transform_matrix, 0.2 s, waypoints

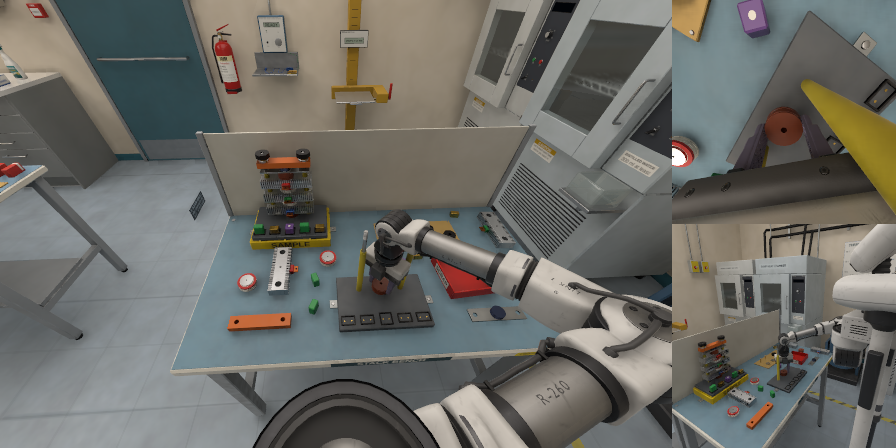R 650 -83 44, 1 0 -100, -60 -80 -1, 47. Base. Camera 252 8 645, 72 7 -69, 9 -100 0
matrix: 0.802 -0.597 0.012 0.650 -0.597 -0.802 0.003 -0.083 0.007 -0.010 -1.000 0.044; gripper: 0.047
base: 0.000 0.000 0.000

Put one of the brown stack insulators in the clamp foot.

matrix: 0.802 -0.597 0.013 0.650 -0.597 -0.802 0.004 -0.082 0.008 -0.010 -1.000 0.039; gripper: 0.035
